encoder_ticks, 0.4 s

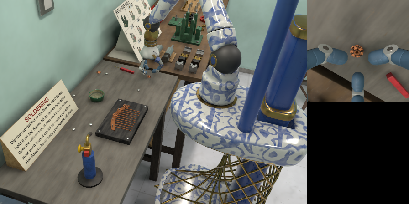R joints 51 39 22 115 -26 32 -20, 408 -221 32, -1 1 -100, 98 18 -1, 31, tips 0 -24 133, 21 12 132, -20 12 133. Torso joints 542. Base. Camera 59 994 821, 20 -77 -61, -95 -30 6
2628,2489,2303,3357,1747,2410,1818,31,0,-24,133,21,12,132,-20,12,133,542,0,0,2048

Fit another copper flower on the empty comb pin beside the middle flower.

2607,2529,2276,3350,1728,2375,1833,31,0,-24,132,21,12,132,-20,12,133,542,0,0,2048
